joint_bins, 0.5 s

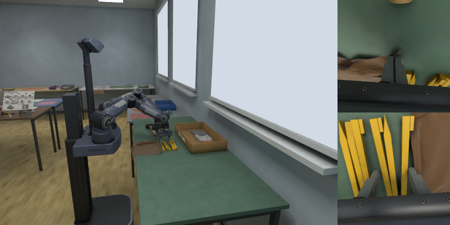R joints -53 94 -77 82 -106 -68 63, 527 -53 24, 0 0 -100, -100 -7 0, 55. L joints 26 67 44 92 -56 52 -46, 485 77 21, -9 -34 -94, 99 1 -10, 2. Torso joints 594. Base. Camera 260 -1587 688, 19 95 -25, 98 -19 0

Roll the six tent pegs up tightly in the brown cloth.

129 131 130 126 129 130 128 128 128 128 128 128 128 128 128 0 128 128 128 128
